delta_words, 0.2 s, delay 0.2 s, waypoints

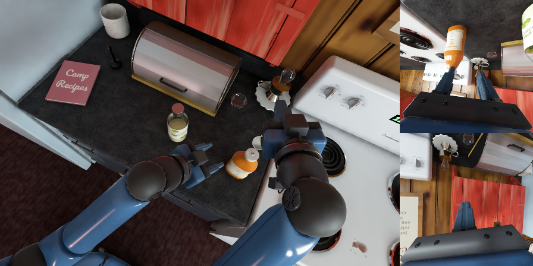R 209 360 231, 13 37 92, -98 21 5, 0. L 92 546 180, 68 59 43, -50 -6 87, 52. Camera 756, 10 90 41, 99 -10 0

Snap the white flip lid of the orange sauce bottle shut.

R right 41 down 108 near 7 tipnear 15 ccw 3 tipleft 9 L right 36 down 61 near 59 tipnear 2 ccw 1 tipright 3
